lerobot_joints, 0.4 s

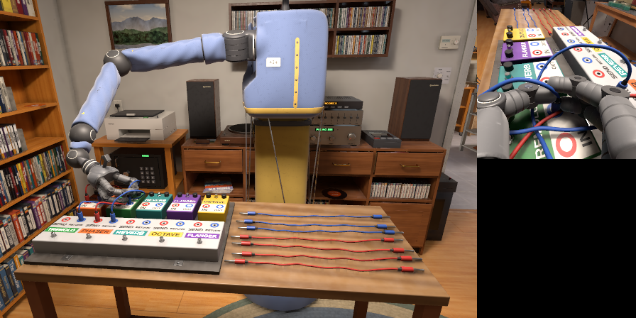R joints 71 76 -109 82 -12 56 135, 686 -540 90, 26 87 -42, 96 -28 2, 0, tips 0 -10 156, 15 -2 156, -15 15 160. Torso joints 814. Base. Camera 1541 -42 537, -94 -13 -33, -13 99 -1
{"j1.pos": 71.4, "j2.pos": 75.9, "j3.pos": -109.3, "j4.pos": 82.4, "j5.pos": -12.1, "j6.pos": 55.7, "j7.pos": 135.1, "grip.pos": 0, "thumb_x.pos": 0.0, "thumb_y.pos": -10.3, "thumb_z.pos": 156.2, "index_x.pos": 15.2, "index_y.pos": -2.2, "index_z.pos": 156.0, "middle_x.pos": -15.2, "middle_y.pos": 14.9, "middle_z.pos": 159.5, "t1.pos": 813.5, "forward.pos": 0.0, "left.pos": 0.0, "turn_left.pos": 0.0}

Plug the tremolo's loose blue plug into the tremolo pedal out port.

{"j1.pos": 69.9, "j2.pos": 75.3, "j3.pos": -108.9, "j4.pos": 81.8, "j5.pos": -10.9, "j6.pos": 55.7, "j7.pos": 136.0, "grip.pos": 0, "thumb_x.pos": 0.0, "thumb_y.pos": 5.2, "thumb_z.pos": 145.8, "index_x.pos": 15.2, "index_y.pos": -10.6, "index_z.pos": 150.6, "middle_x.pos": -15.2, "middle_y.pos": -4.1, "middle_z.pos": 150.6, "t1.pos": 812.6, "forward.pos": -0.1, "left.pos": -0.1, "turn_left.pos": 0.0}
